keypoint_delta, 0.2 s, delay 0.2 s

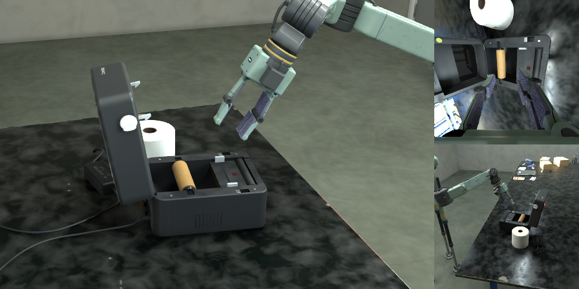R 49 573 1278, -51 85 -10, 84 52 16, 45. Camera 768, 1 44 90, 100 -3 0

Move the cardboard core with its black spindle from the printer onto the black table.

R473532485492489494487496496
